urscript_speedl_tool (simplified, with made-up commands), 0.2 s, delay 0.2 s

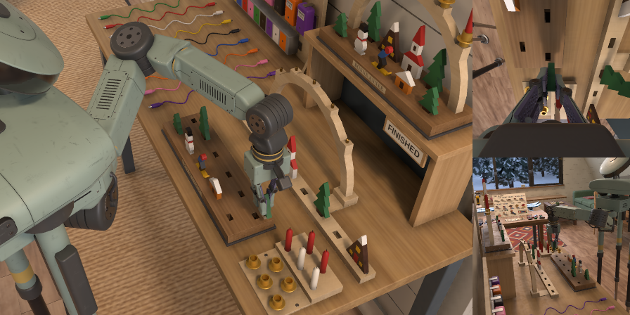R 69 896 800, 1 100 1, 90 -1 43, 11. Base. Camera 1004, 0 69 72, 100 -1 0

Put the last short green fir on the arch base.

speedl(in_tool([0.072, -0.092, 0.039, 0.00, 0.00, 0.00]), a=5)
rq_move(255)
set_base([0.000, 0.000, 0.00])
